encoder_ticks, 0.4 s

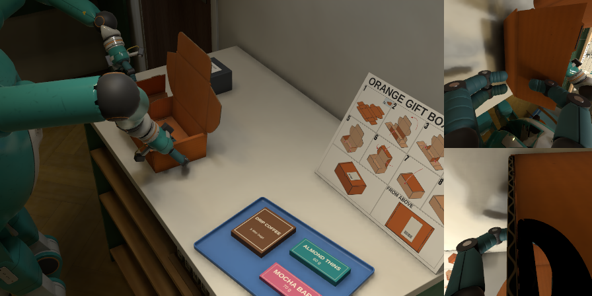R joints 104 49 -117 116 35 -49 19, 509 -105 20, 59 14 -79, -20 98 2, 4, tips 0 -11 127, 12 11 128, -12 10 131. L joints 67 82 -69 116 -62 37 -51, 430 163 95, 17 -69 -70, 9 -70 71, 31, tips 0 25 129, 12 -23 131, -12 -24 131. Torso joints 479. Base. Camera 239 -1287 947, 25 76 -60, 95 -32 -1
3237,2608,720,3368,2448,1486,2261,4,0,-11,127,12,11,128,-12,10,131,2806,2987,1257,3367,1345,2467,1468,31,0,25,129,12,-23,131,-12,-24,131,479,0,0,2048

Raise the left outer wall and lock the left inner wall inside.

3231,2605,719,3362,2445,1488,2262,0,0,4,119,12,-1,122,-12,-9,118,2926,2866,1167,3364,1133,2484,1734,57,0,42,129,12,-32,130,-12,-32,130,479,0,0,2048
